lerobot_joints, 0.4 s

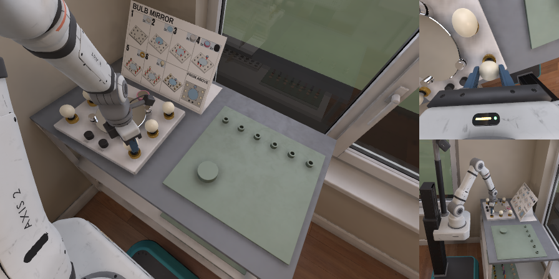R joints -38 29 125 0 26 -126, 394 265 95, 1 0 -100, -27 -96 0, 43. Torso joints 480. Base. Camera 205 -106 671, 50 26 -82, 56 -82 8
{"j1.pos": -38.5, "j2.pos": 28.8, "j3.pos": 124.5, "j4.pos": -0.5, "j5.pos": 26.4, "j6.pos": -125.7, "grip.pos": 39, "t1.pos": 480.0, "forward.pos": 0.0, "left.pos": 0.0, "turn_left.pos": 0.0}

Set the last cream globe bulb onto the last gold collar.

{"j1.pos": -38.6, "j2.pos": 30.9, "j3.pos": 124.6, "j4.pos": -0.5, "j5.pos": 24.2, "j6.pos": -124.5, "grip.pos": 31, "t1.pos": 480.0, "forward.pos": 0.0, "left.pos": 0.0, "turn_left.pos": 0.0}
